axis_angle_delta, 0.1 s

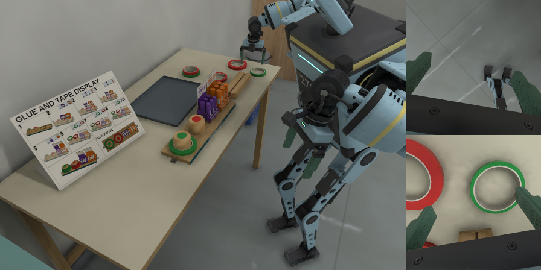R 65 -626 69, -4 -2 -100, -79 62 2, 110. L 394 342 286, 20 1 -98, -12 -99 -3, 110. Base. Camera 779 807 833, -21 -74 -64, -96 29 -3

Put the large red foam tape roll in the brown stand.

right position: 3.7 -3.6 -0.2; rotation: 0.12 -0.04 0.99 7.6
left position: 0.0 -0.1 0.0
